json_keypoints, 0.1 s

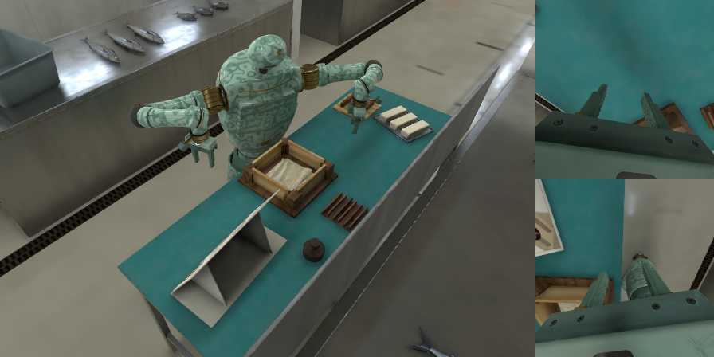R 401 -374 188, 0 0 -100, -77 -64 0, 60. L 406 330 138, -2 -4 -100, 89 -46 0, 60. Base. Camera 1463 -586 1162, -64 29 -71, 42 91 0
{"right": {"points": [400.4, -374.0, 308.1, 431.5, -348.3, 188.2, 370.3, -399.7, 187.9]}, "left": {"points": [408.2, 334.8, 258.1, 441.4, 311.8, 138.2, 370.2, 348.5, 138.2]}, "base": [0.0, 0.0, 0.000]}

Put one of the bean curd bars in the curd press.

{"right": {"points": [400.5, -373.8, 308.0, 431.6, -348.3, 188.1, 370.5, -399.8, 187.9]}, "left": {"points": [389.5, 387.5, 256.7, 424.2, 368.5, 136.5, 350.2, 398.8, 137.0]}, "base": [-0.1, 0.1, 0.000]}
